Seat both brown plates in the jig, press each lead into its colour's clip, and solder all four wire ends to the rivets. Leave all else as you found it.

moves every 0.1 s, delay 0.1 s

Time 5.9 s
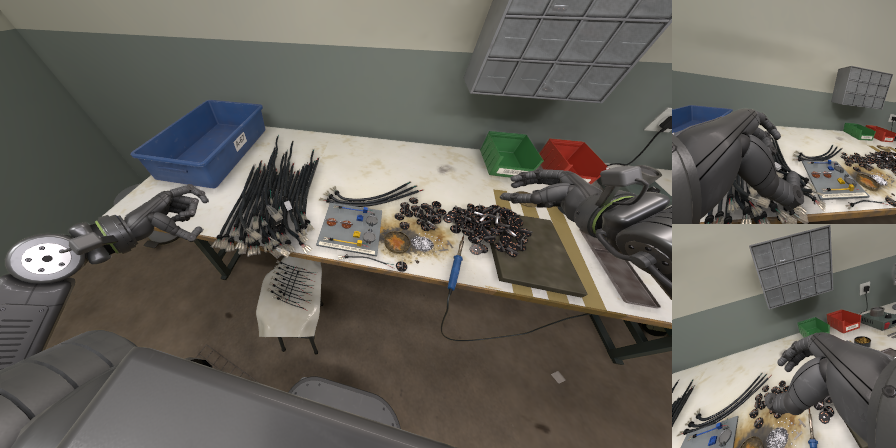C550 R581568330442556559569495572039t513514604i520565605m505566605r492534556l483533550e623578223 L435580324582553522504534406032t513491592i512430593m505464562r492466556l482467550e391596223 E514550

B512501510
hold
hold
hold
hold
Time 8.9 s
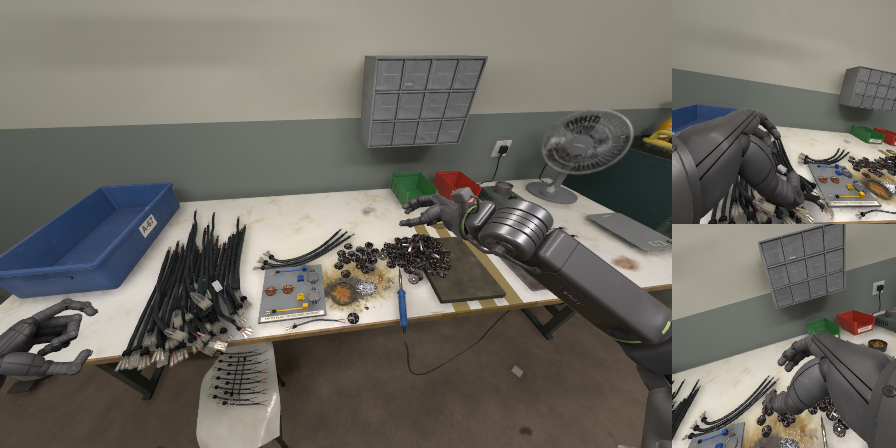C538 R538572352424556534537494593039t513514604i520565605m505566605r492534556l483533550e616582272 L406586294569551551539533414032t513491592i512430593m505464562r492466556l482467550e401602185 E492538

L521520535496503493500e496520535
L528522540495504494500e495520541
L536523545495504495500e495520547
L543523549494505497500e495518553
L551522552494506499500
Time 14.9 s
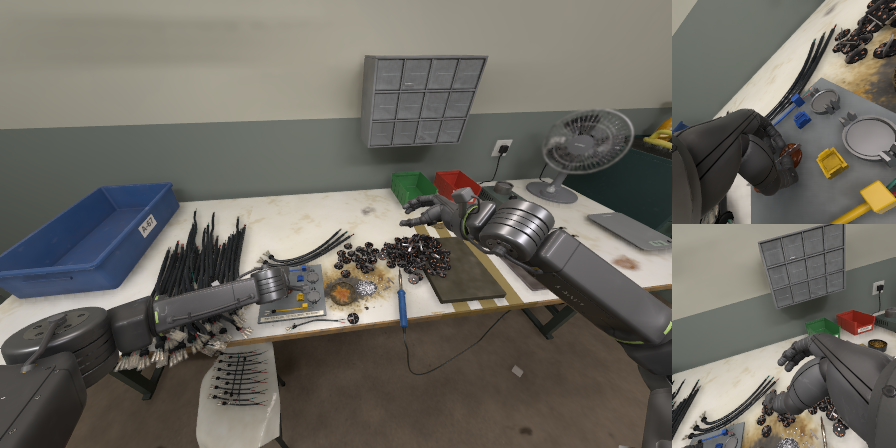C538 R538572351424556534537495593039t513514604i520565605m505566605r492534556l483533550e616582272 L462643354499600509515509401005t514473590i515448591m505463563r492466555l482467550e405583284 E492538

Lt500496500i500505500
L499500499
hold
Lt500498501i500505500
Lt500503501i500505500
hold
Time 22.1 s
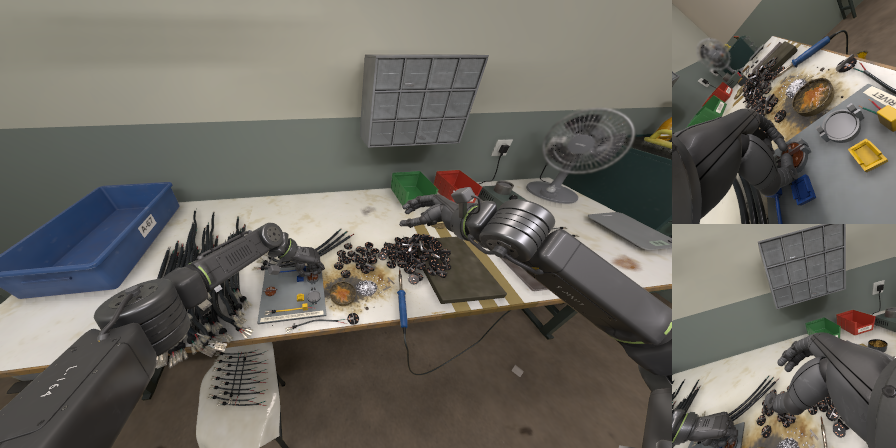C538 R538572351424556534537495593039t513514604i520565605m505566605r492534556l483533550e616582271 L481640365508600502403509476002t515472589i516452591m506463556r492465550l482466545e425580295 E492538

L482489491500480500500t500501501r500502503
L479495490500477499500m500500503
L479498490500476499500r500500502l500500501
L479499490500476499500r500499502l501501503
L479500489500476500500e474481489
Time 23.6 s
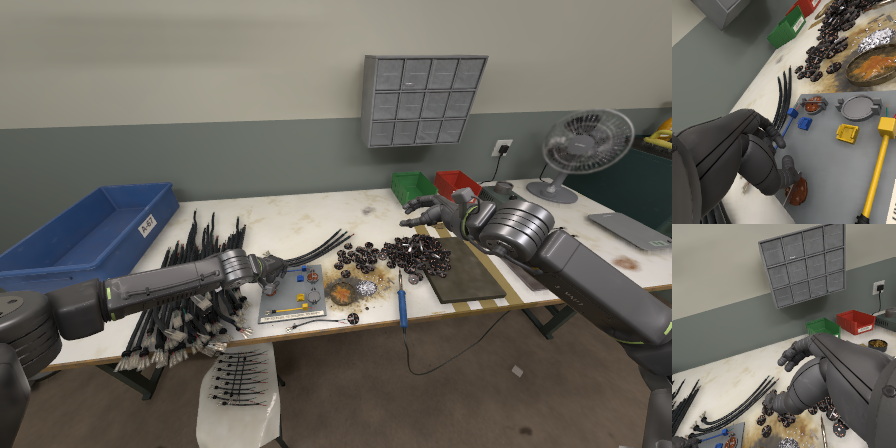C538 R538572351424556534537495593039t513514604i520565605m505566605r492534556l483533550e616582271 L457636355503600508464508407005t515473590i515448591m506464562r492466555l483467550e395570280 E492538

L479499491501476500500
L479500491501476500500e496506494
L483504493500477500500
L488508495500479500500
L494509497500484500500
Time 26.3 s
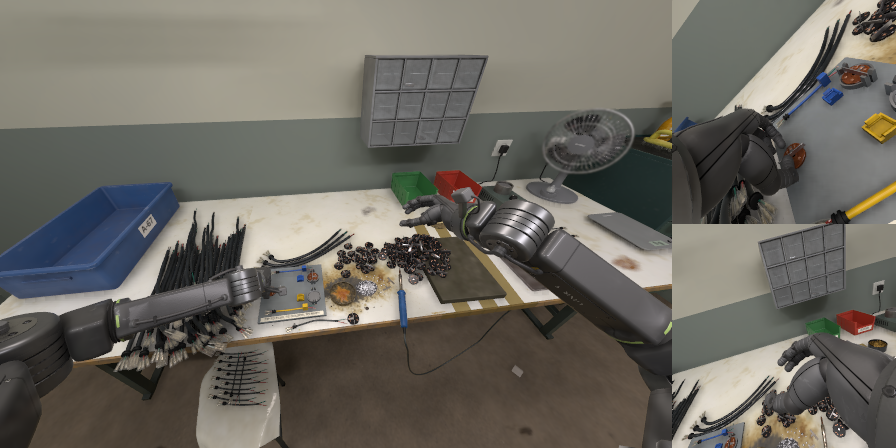C538 R538572351424556534537495593039t513514604i520565605m505566605r492534556l483533550e616582272 L449642352499600508513509401005t515473590i515448591m506464562r492466555l483467550e396578279 E492538

L500502499
Li500499501
Lt500501501
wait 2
Lt500496501i500505500
L499500499
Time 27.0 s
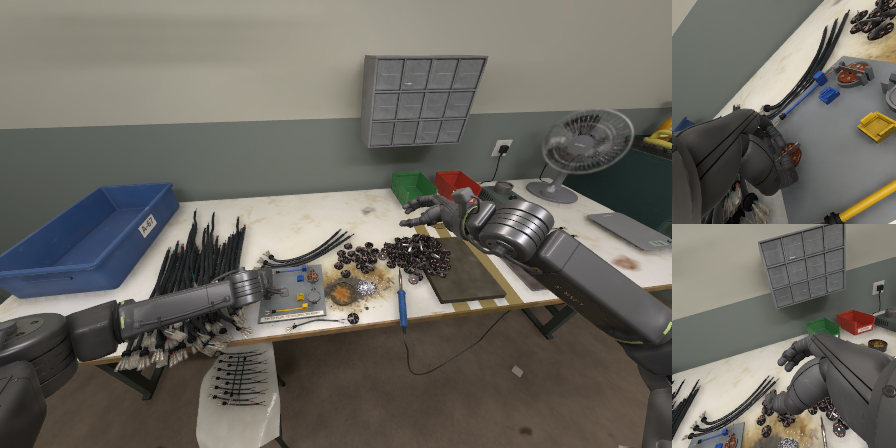C538 R538572351424556534537495593039t513514604i520565605m505566605r492534556l483533550e616582272 L449643352499600509513509401005t514473590i515448592m506464562r492466555l483467550e396579279 E492538

Li500505500
Lt500497501i500505500
Lt500500501i501505500
Lt500502500i500503500
Lt500500499i500501499r500500499l500500499
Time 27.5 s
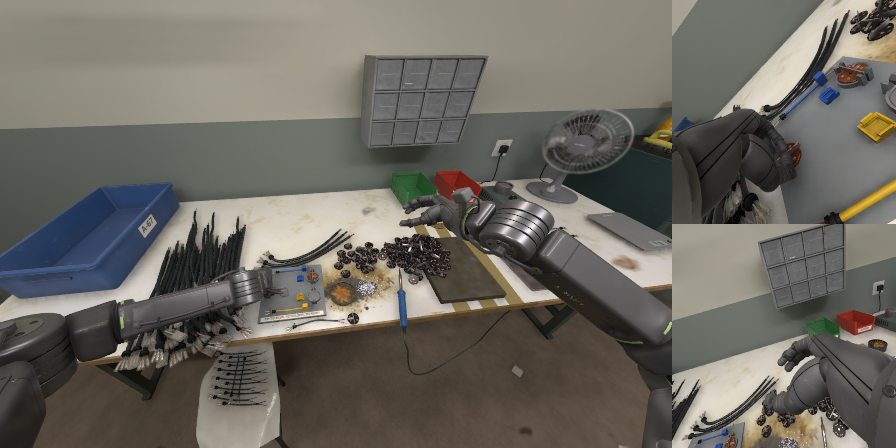C538 R538572351424556534537495593039t513514604i520565605m505566605r492534556l483533550e616582272 L449643352499600509513509401000t514469591i516455592m506464562r492466555l483467550e396579279 E492538

Lt500499498i500501498m500500498r500500497l500500498
L499499499500501500500t501496499i501503499m500500497
L499497499500502500500l500500498
L500493499500506500500m500500497r500500498l500500498
L500487499500512500500t500497499m500500497r500500498
L502483499500518500500i500503498l500500498e490483497
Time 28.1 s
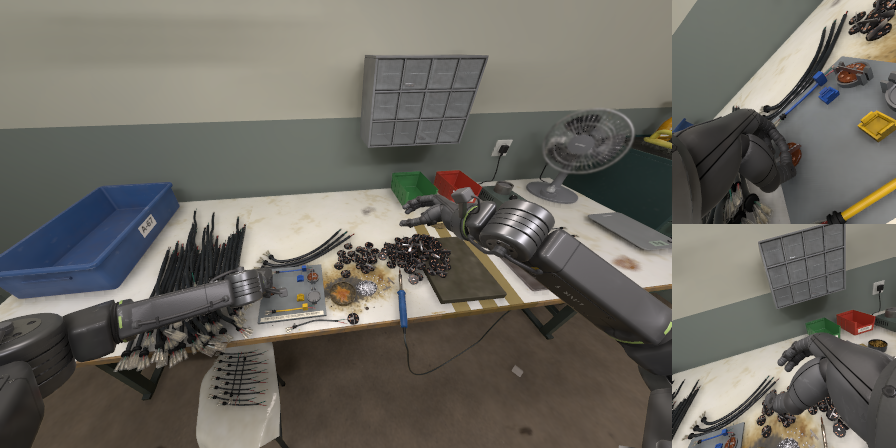C538 R538572351424556534537495593039t513514604i520565605m505566605r492534556l483533550e616582272 L449642352499600508511508401000t515468590i517457592m506463559r492466552l482467548e396578278 E492538

L506482499501522500500r499499498e490481497
L510485498500524500500l500499499
L516490497500525499500
L520494496500525499500
L523497496500525499500
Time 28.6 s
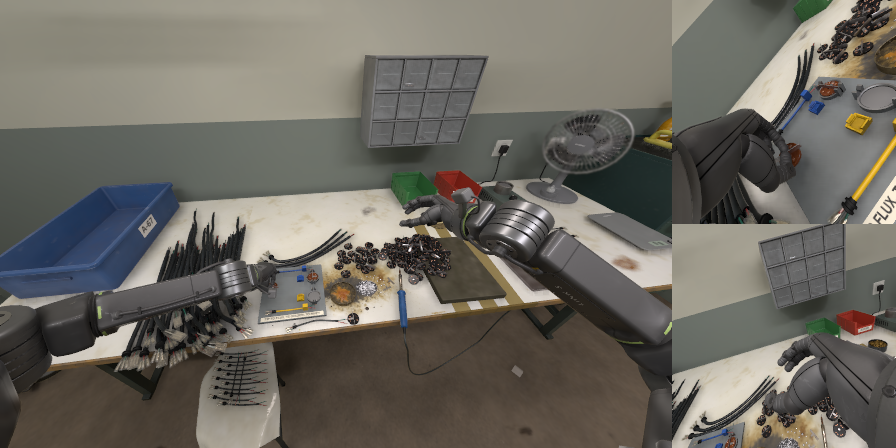C538 R538572351424556534537495593039t513514604i520565605m505566605r492534556l483533550e616582272 L452637352501600508482509402000t514468590i516457591m506463556r491465550l482466545e393572278 E492538

L525499496500525500500
L525499496500525500500
L526499496500525500500
L525499496500525500500e514483516
L526499496500525499500
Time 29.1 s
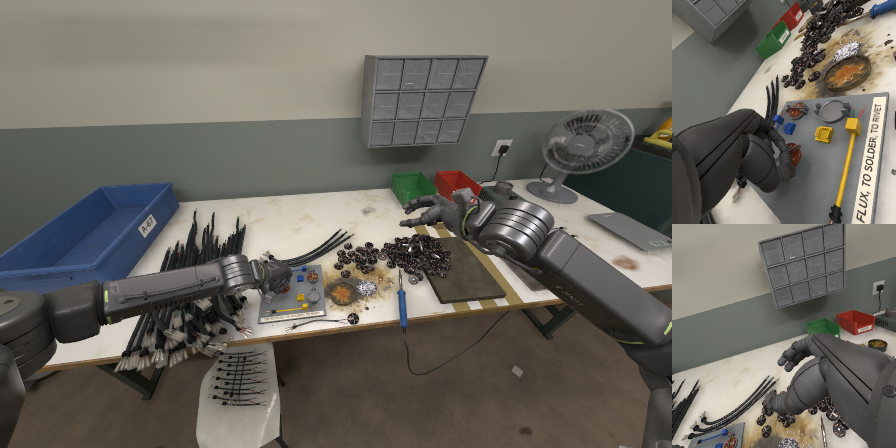C538 R538572351424556534537495593039t513514604i520565605m505566605r492534556l483533550e616582271 L462636350504600507449508415000t514468590i516457591m506463556r491465550l482466545e395568281 E492538

L525499496500525499500
L525499496501525499500
L525499496501525500500
L525499496500525500500
L525499496500525500500
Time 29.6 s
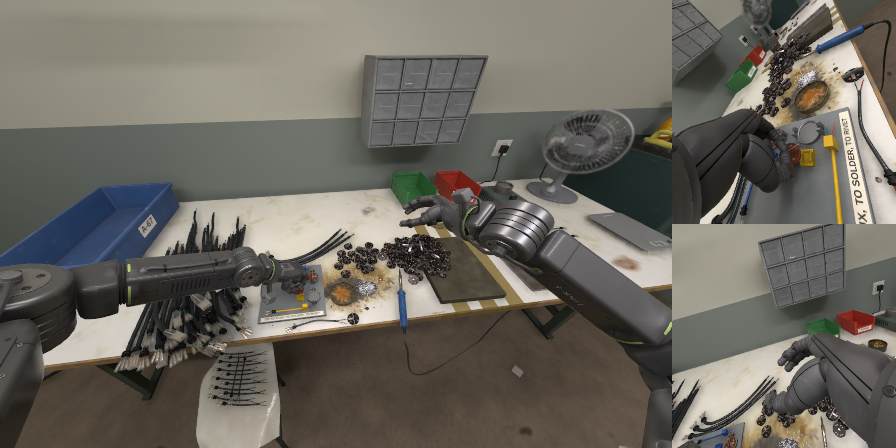C538 R538572351424556534537495593039t513514604i520565605m505566605r492534556l483533550e616582271 L472636349507600506424509435000t514468590i516457591m506463556r491465550l482466545e402563287 E492538

L524500495500525499500
L521502496500524499500
L515504497500520499500
L508505497500515500500
L503504498
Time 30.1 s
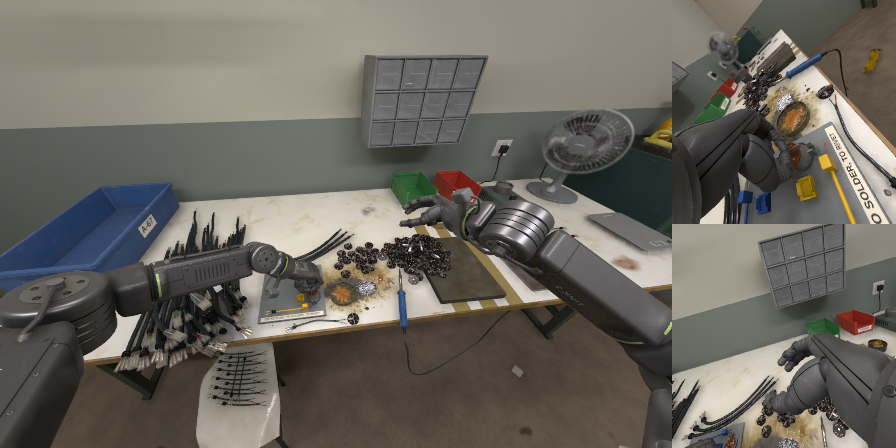C538 R538572351424556534537495593039t513514604i520565605m505566605r492534556l483533550e616582271 L482637348508600502406509467000t514468590i516457591m506463556r491465550l482466545e408571290 E492538

L500502498501504500500
hold
hold
hold
hold
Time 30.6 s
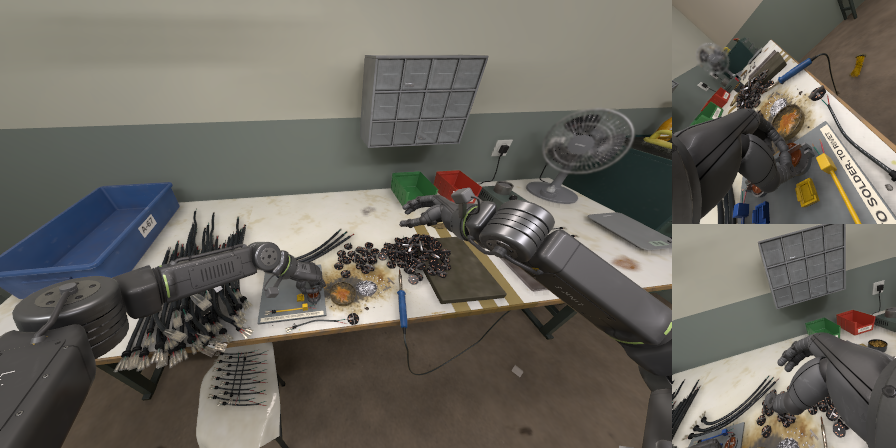C538 R538572351424556534537495593039t513514604i520565605m505566605r492534556l483533550e616582271 L483638348509600503404509474000t514468590i516457591m506463556r491465550l482466545e409573290 E492538

L500501499
L500503499500501500500
L500507499
L500510499
L500509499
L500507499
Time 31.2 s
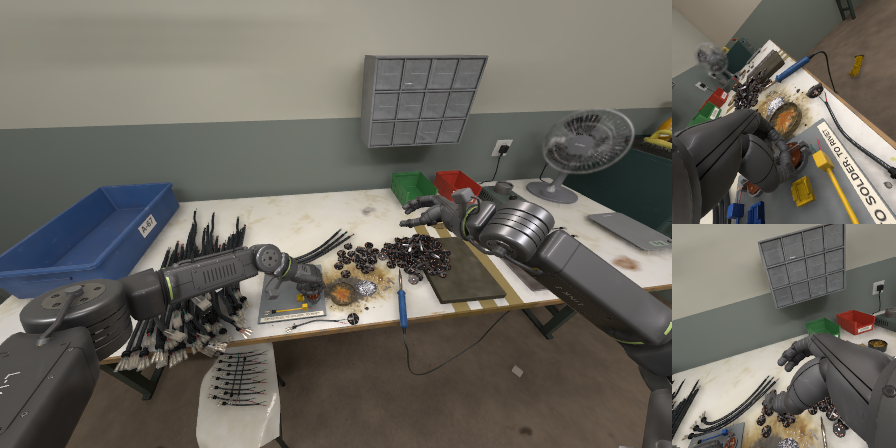C538 R538572351424556534537495593039t513514604i520565605m505566605r492534556l483533550e616582271 L483640348509600502404509475000t514468590i516457591m506463556r491465550l482466545e410575290 E492538

hold
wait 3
L499499499t500499500i500501500
L499498499t500501500i500499500
L499497499t500502500
L500495499t500502500i500498500
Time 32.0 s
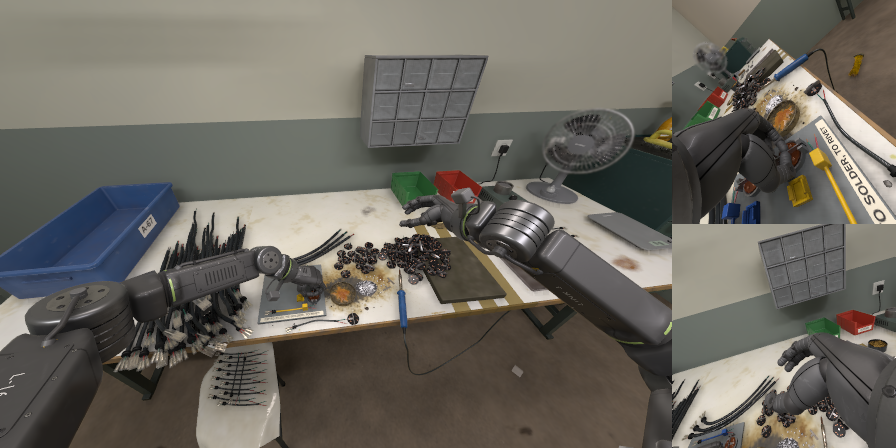C538 R538572351424556534537495593039t513514604i520565605m505566605r492534556l483533550e616582271 L483642348508600502404509475000t514468590i516456592m506463556r491465550l482466545e411576290 E492538

L500491498t500503500i500497500
L499483497503500501500t500506500i499493500m500500501r500500501l500500501e494485501
L497476495507500502500t499511501i498487500m500500503r500501502l500501502
L495477492513501505500m500500504r500501504l500501503
L493484488518501507500t500505500m500500504r500501504
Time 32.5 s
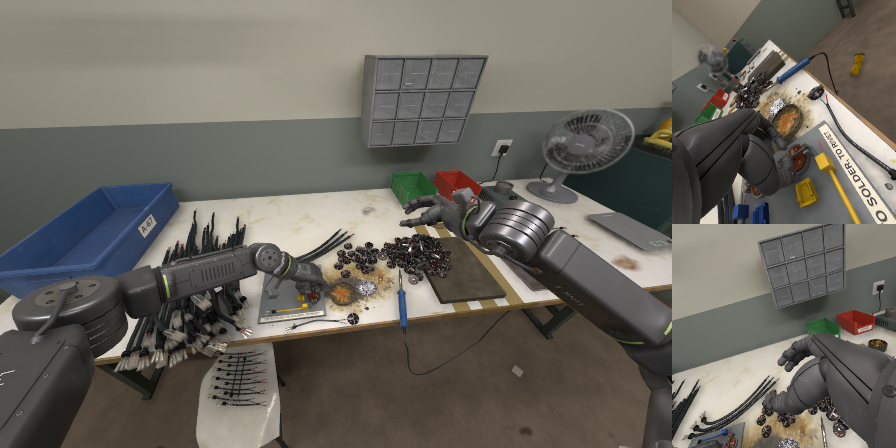C538 R538572351424556534537495593039t513514604i520565605m505566605r492534556l483533550e616582271 L483637347507600505403509475006t514475590i515449592m506464557r491465551l482466546e409572290 E492538

L493492486522502508500m500500503l501501502
L493497484523502508500i500499500l501500501
L493499483523503508500r500500501l501500501
L493501483523503508500l500500501
L494503486523503508500
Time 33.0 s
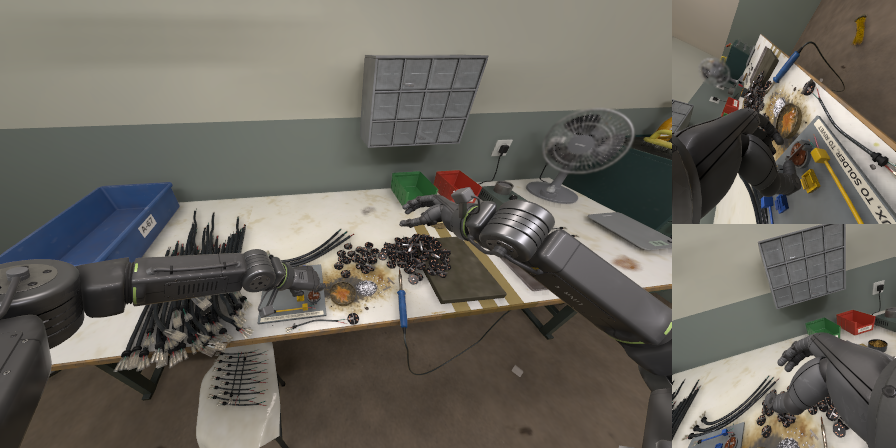C538 R538572351424556534537495593039t513514604i520565605m505566605r492534556l483533550e616582271 L480634344498595530402505479014t514480590i514442592m506464562r491466554l482467549e402562288 E492538

L494506490522502507500
L496507494517501505500
L498507496512501504500
L499504498
L499502499503500501500
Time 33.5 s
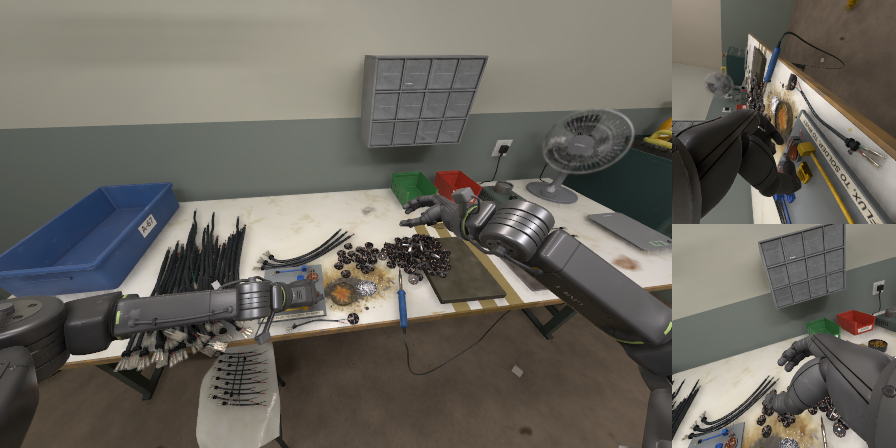C538 R538572351424556534537495593039t513514604i520565605m505566605r492534556l483533550e616582272 L478635340490582557402500483014t514480590i514441592m506464562r491466555l482467550e397573281 E492538

hold
L500500499
hold
hold
hold
L500502499
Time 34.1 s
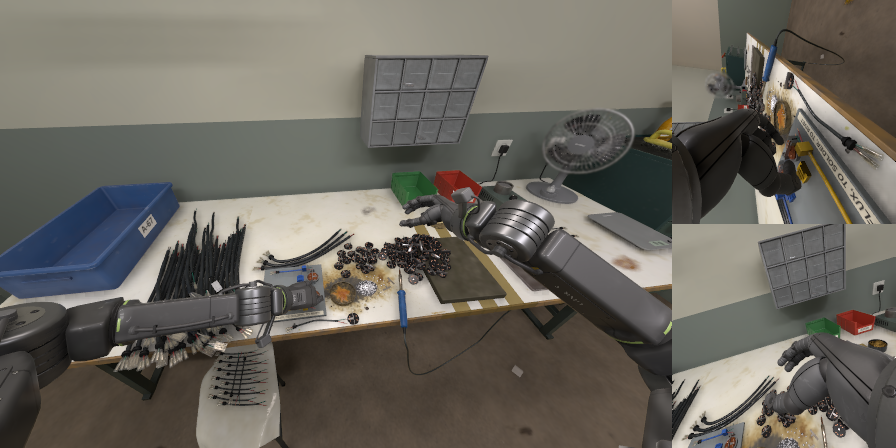C538 R538572351424556534537495593039t513514604i520565605m505566605r492534556l483533550e616582272 L478636340489580559402500483014t514480590i514441592m506464562r491466555l482467550e397575281 E492538

L500504498
L501510498500501500500
L501513498
L500513498
L500510498
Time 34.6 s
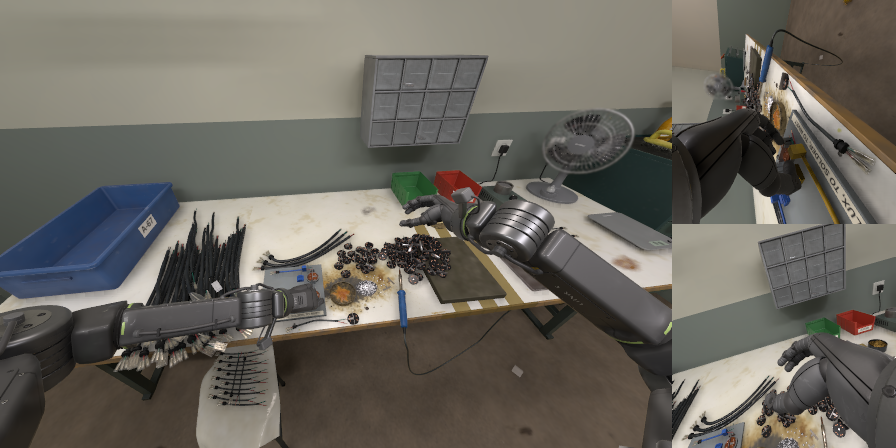C538 R538572351424556534537495593039t513514604i520565605m505566605r492534556l483533550e616582272 L478639340490580559401500483014t514480590i514441592m506464562r491466555l482467550e397576280 E492538

L499505499501500500500
hold
hold
hold
Lt500498500i500503500
Lt501495500i501505500
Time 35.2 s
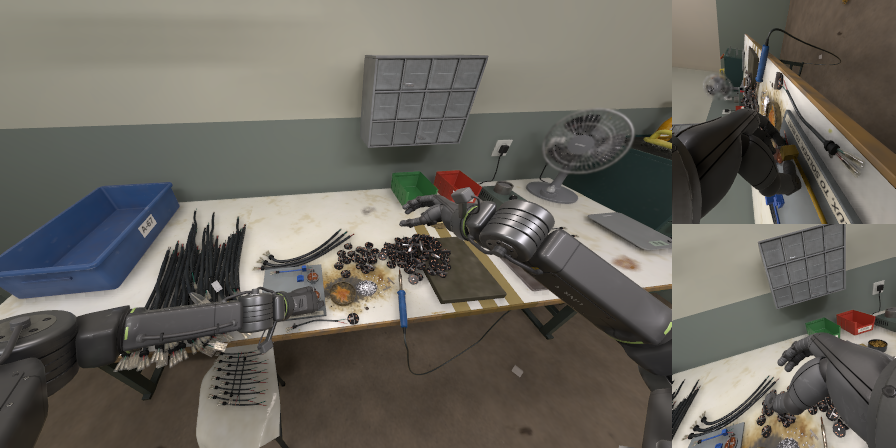C538 R538572351424556534537495593039t513514604i520565605m505566605r492534556l483533550e616582272 L478641340490580560401500483014t514479590i514441592m506464562r491466555l482467550e397579280 E492538

hold
Li500505500
Lt500498500i500505500
Li501505500
L500500499t500498500i501505500
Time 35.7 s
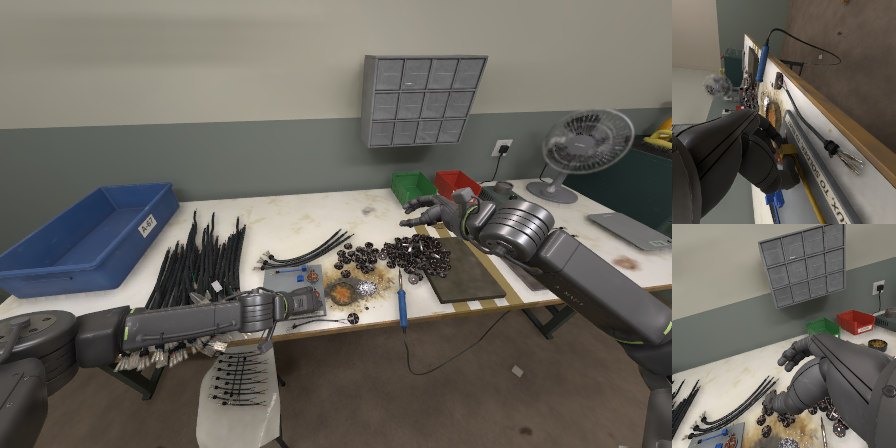C538 R538572351424556534537495593039t513514604i520565605m505566605r492534556l483533550e616582272 L478641340490580560401500483006t515475590i515448592m506464562r491466555l482467550e397579280 E492538

L500500499t500502500i501505500
Lt500501500i500502500
Lt501495498i501506497l501500499
Lt501488496i502510494m500500498r500500498l501500498
Lt502485493i503513491m500500497
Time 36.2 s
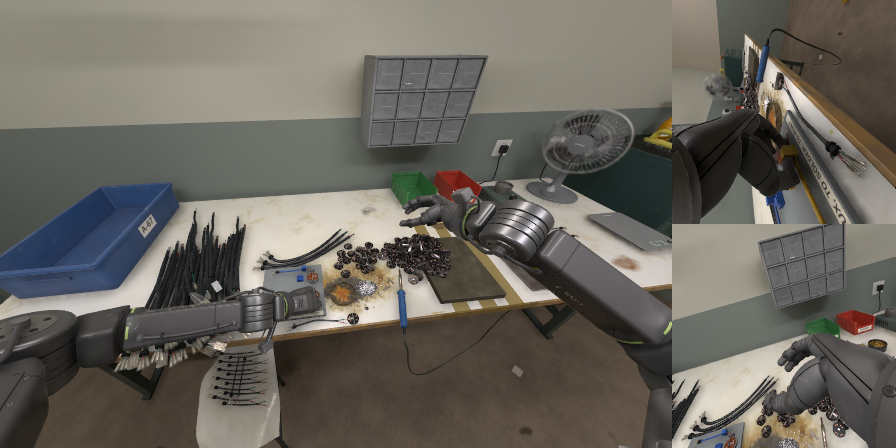C538 R538572351424556534537495593039t513514604i520565605m505566605r492534556l483533550e616582272 L478641340490580560401500483005t515475590i515452592m506464562r491466555l482467550e397579280 E492538

Li502513492r500500497l501500498
Lt501486493m500500497l501500498
Lt501488494i502512493m500500497r500500498
Lt501486493i502513492r500500498l500500498
Lm500500497r500500498l500500498
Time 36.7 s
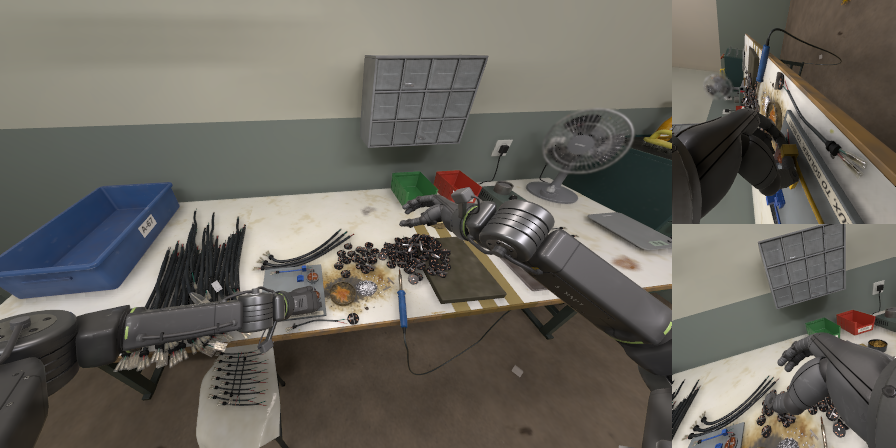C538 R538572351424556534537495593039t513514604i520565605m505566605r492534556l483533550e616582272 L478641340490580560401500483003t515473590i517452592m506464558r492467552l483467547e397578280 E492538

Li501514492r500500498
Lm500500498r500500498l500499498
hold
Lm500499498r500499498
L499499500
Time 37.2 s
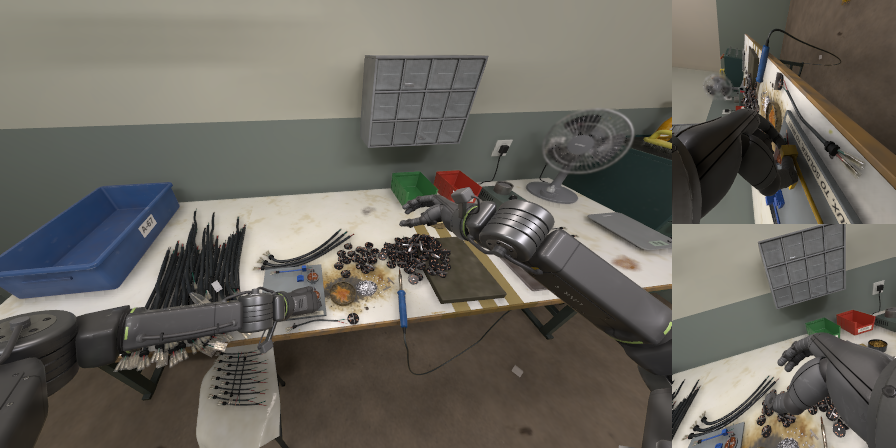C538 R538572351424556534537495593039t513514604i520565605m505566605r492534556l483533550e616582272 L478641340490580560401500483003t514473591i515452592m506463554r492467549l482466544e397579280 E492538

L499497500500500499500
L498492502500499498500i503513492r500499499l500499499
L496484506499498496500t501490496i502509495
L492481513499497494500t501493497i501507497r500499499
L487486521499497493500r500499499
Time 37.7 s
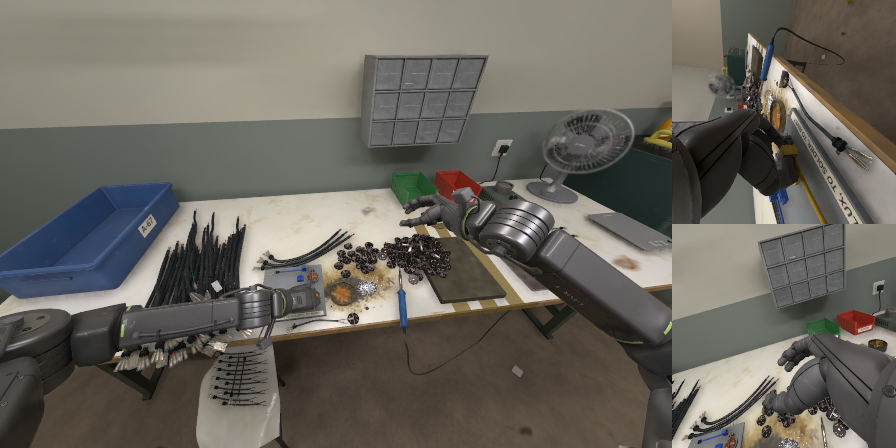C538 R538572351424556534537495593039t513514604i520565605m505566605r492534556l483533550e616582272 L478638341491580559402502482004t514473591i516452592m506463553r492465547l482465543e397577280 E492538

L484495523499497494500l500499500
L488501517499498496500r499499500
L493504509
L498503502500499499500
hold
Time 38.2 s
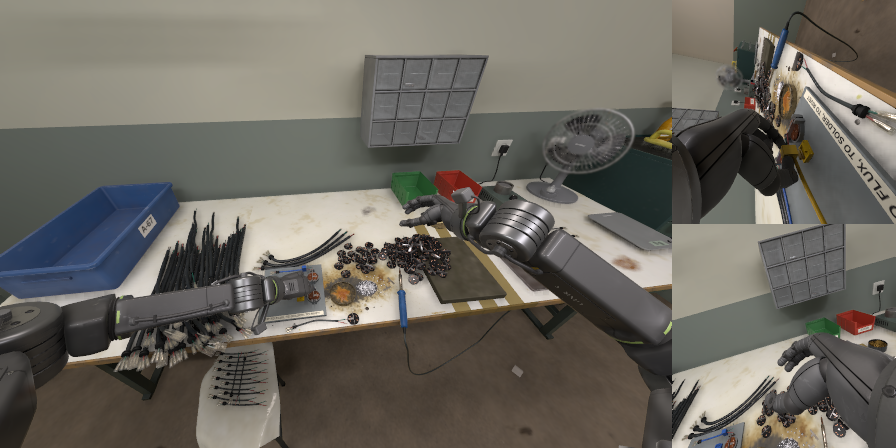C538 R538572351424556534537495593039t513514604i520565605m505566605r492534556l483533550e616582271 L474637348495582557403509479004t514474591i515452592m506463553r491464547l482465543e396574280 E492538

hold
hold
hold
L500500499499500499500
L500502499498500499500
L500505499
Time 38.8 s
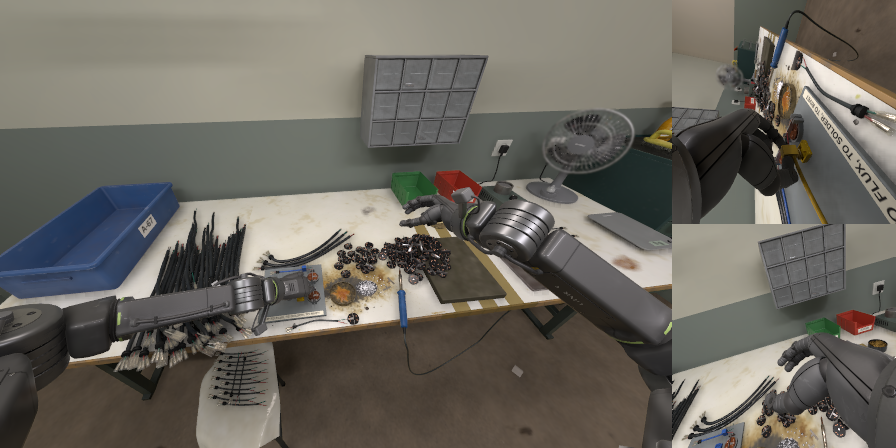C538 R538572351424556534537495593039t513514604i520565605m505566605r492534556l483533550e616582272 L474637348495582557403509479004t514474591i515452592m506463553r491464547l481464543e396575280 E492538

L500509499498501500500
L500511499
L500511500
L499511501
L499512501t501491496i502509496
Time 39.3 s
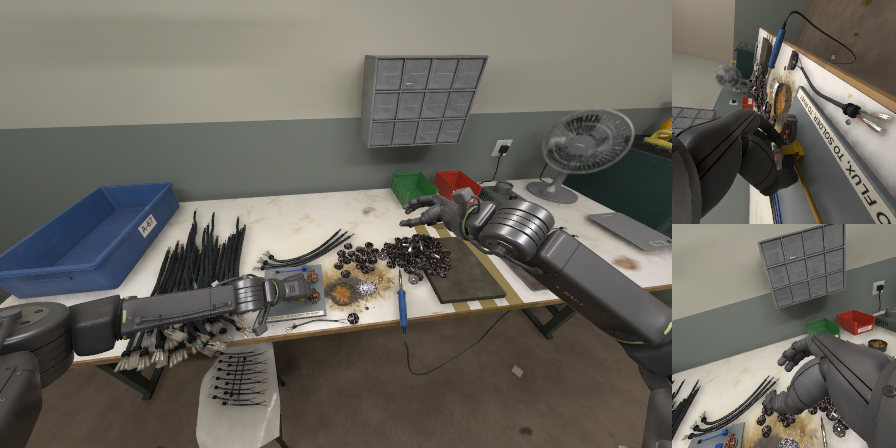C538 R538572351424556534537495593039t513514604i520565605m505566605r492534556l483533550e616582272 L474640348496583555403509479004t514474591i515452592m506463553r491464547l481464543e397575281 E492538

L499512501t501489496i502509496
L499512501t501488495i502510495
L499513500t501486495i502512495
L499512499t502485493i502513494
L499509499t502484493
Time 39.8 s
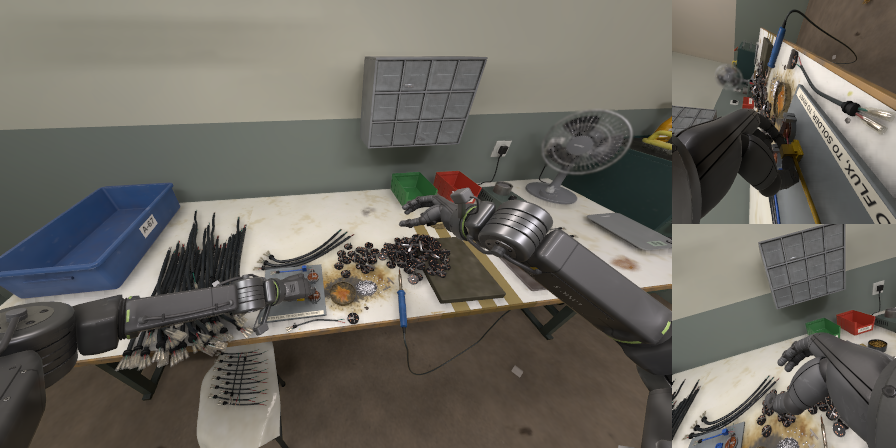C538 R538572352424556534537494593039t513514604i520565605m505566605r492534556l483533550e616583273 L474641350497583556403510479004t515474590i516452590m506463553r491464547l481464543e398576282 E492538

L499505499
L499502498
L499499498
L499498498
L499498498
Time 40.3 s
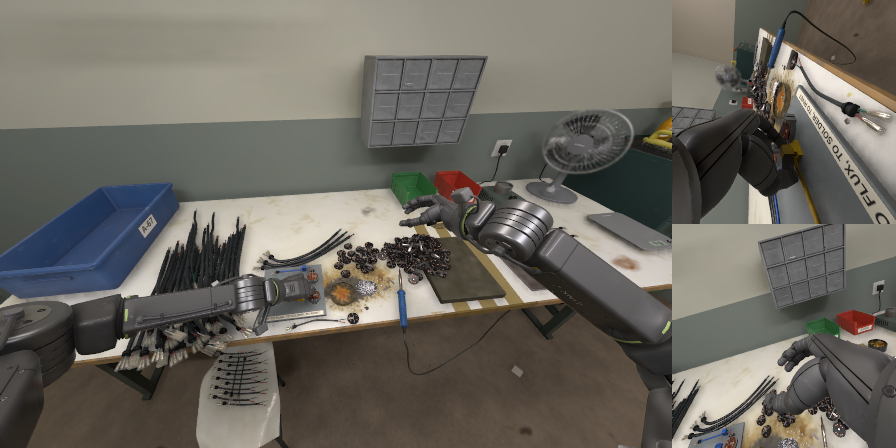C538 R538572352424556534537495593039t513514604i520565605m505566605r492534556l483533550e616582272 L474641349496583555403509479004t514474591i515452590m506462553r491464547l481464543e397575282 E492538

L499498498
Lt502487494i503512494
Lt501491496i501508496
Lt501492497i501507497
hold
Lt501491496i502509496
L500499499t501492496i501507496
hold
Lt500496498i500504498
L500498499t500500501i500500501
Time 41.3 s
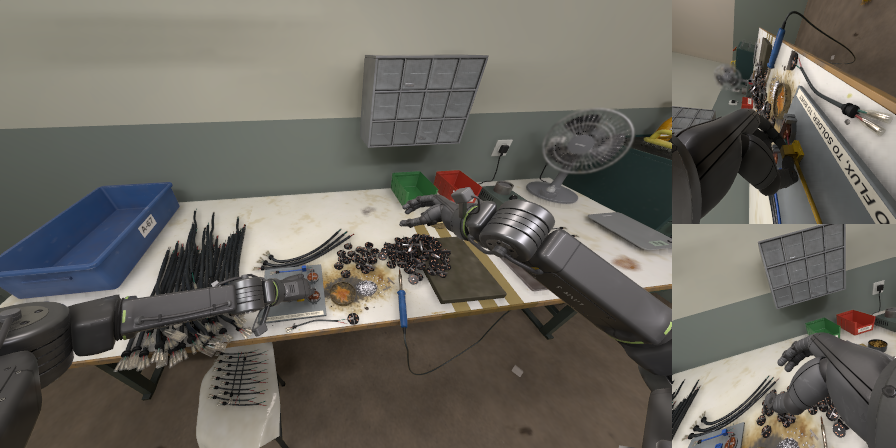C538 R538572351424556534537495593039t513514604i520565605m505566605r492534556l483533550e616582271 L474640348496583555403509479004t514474591i515452592m506463553r491464547l481464543e397575281 E492538

Lt500501500i500499500
L499497499t500501500i500498500
L499496499t500502499i500498499
L499494499t500503499i500497499
L500489501t500507500i499490499m500501504r500500501l500502502
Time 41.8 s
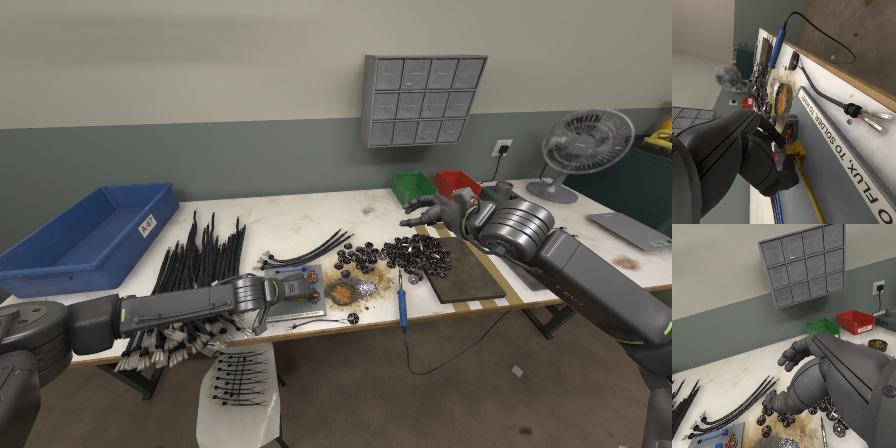C538 R538572351424556534537495593039t513514604i520565605m505566605r492534556l483533550e616582272 L474639348496583555403509479007t514476591i515449592m506463553r491464547l481464543e397574281 E492538

L500481505t500504500i499492500m500501506r500502505l500501502
L500479516501502502500i499494500m500501507r500501504l501502505
L501484531501504503500t500499499m500500505l501501502
L501492545502507504500m500500504r500500502l501502503e539449535
L501497554502508505500l501501502
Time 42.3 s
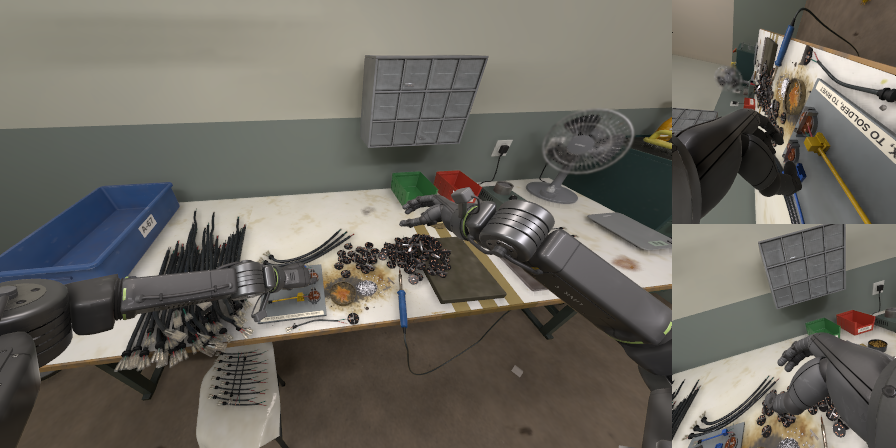C538 R538572351424556534537494593039t513514604i520565605m505566605r492534556l483533550e616582272 L474634354496583556402507482015t514480591i514441592m506464560r491465551l482467547e399567285 E492538

L498498555504507506500r500500502
L496496551505505506500e574460531
L495498537504504505500r500500502l500500501e549487517
L497503520502503503500e525504508
L498506506l500500501
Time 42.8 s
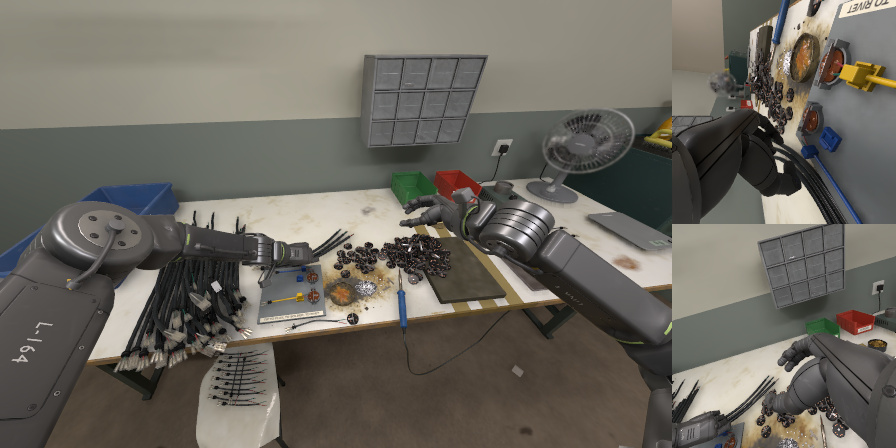C538 R538572351424556534537495593039t513514604i520565605m505566605r492534556l483533550e615582271 L473634374496580560400501491015t514480590i514441592m506464562r491466554l482468549e424548299 E492538

Lr500500501
hold
hold
hold
hold
L499500499
